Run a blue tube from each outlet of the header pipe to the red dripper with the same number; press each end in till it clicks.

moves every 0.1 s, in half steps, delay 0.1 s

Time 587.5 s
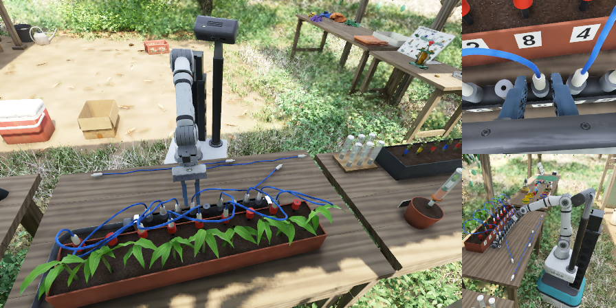C540 R483662377515571431402500478028e460586504

R495484517
R492474535504502499500
R488468549509506497500
R484466566518510496500
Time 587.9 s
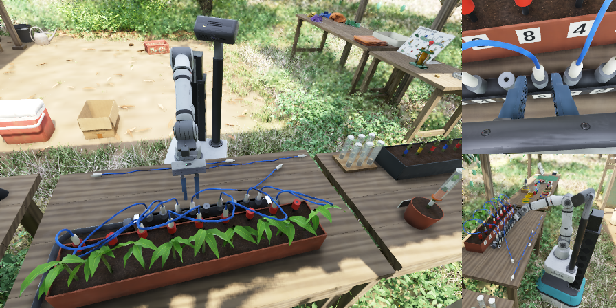C540 R482657384515573433402501480028e459585512

R483468576525512493500
R491472580529514491500
R504478575533516490500
R526484565534518489500
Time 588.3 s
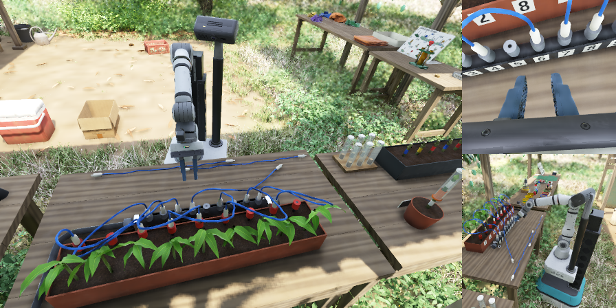C540 R480652399513582445401509490028e457585521

R546488555534518489500
R566494546534518489500
R580496539534518489500
R588496536534516489500
